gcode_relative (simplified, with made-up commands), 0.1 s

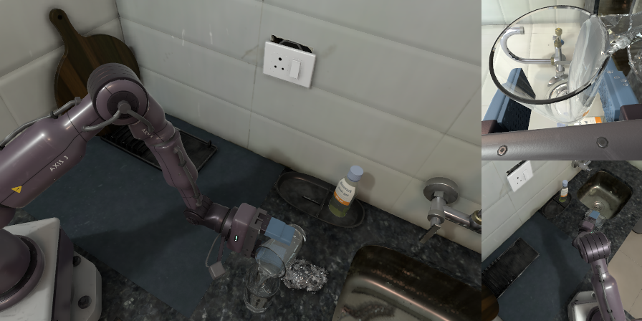R 490 -63 168, 78 -62 -6, -15 -10 -98, 63. Camera 299 -318 749, 22 63 -75, 96 -27 6

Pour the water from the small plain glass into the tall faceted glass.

G91 G1 X-1.2 Y-1.4 Z0.3 A1.4 B-1.5 C0.0 S59.1
